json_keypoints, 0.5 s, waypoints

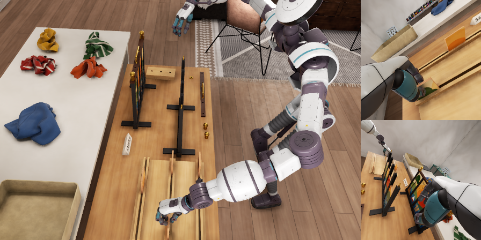R 619 -381 436, 12 11 -99, 73 67 17, 41, tips 21 27 153, 30 88 155, 6 88 154. L 785 662 94, 4 0 -100, -99 14 -4, 3, tips 22 -45 152, 30 -68 154, 6 -69 154. Base. Camera 884 1495 1453, -11 -73 -67, -99 11 4
{"right": {"points": [604.6, -394.3, 554.3, 597.3, -400.8, 430.9, 641.4, -360.4, 441.1], "thumb": [21.1, 27.2, 153.3], "index": [29.9, 88.2, 154.5], "middle": [5.5, 88.3, 154.1]}, "left": {"points": [780.6, 662.2, 213.5, 773.5, 663.3, 93.1, 796.2, 660.0, 93.9], "thumb": [21.6, -45.1, 152.5], "index": [30.3, -67.9, 154.4], "middle": [5.8, -69.0, 154.1]}, "base": [0.0, 0.0, 0.000]}

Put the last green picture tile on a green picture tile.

{"right": {"points": [605.2, -393.4, 554.3, 597.2, -400.0, 430.9, 641.7, -359.7, 440.9], "thumb": [20.9, 27.4, 153.3], "index": [30.2, 87.8, 154.6], "middle": [5.6, 88.3, 154.8]}, "left": {"points": [780.3, 662.2, 234.6, 775.1, 662.0, 114.3, 794.9, 659.0, 115.1], "thumb": [23.5, -62.1, 146.2], "index": [29.8, -56.5, 149.9], "middle": [5.8, -63.0, 152.1]}, "base": [0.0, -0.1, 0.000]}
